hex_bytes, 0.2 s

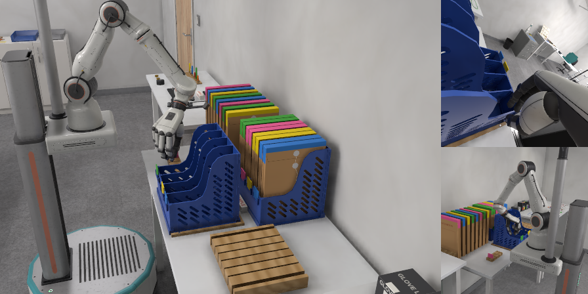R -203 788 1616, -4 100 -4, -47 -5 -88, 15, tips 21 48 176, 33 84 178, 9 84 178, -14 57 93, -30 56 84. Base. Camera 958, 0 42 91, 100 0 0

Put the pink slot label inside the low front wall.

6D260886980D80968AE48800800800800800800800800800800800800800800800800800800
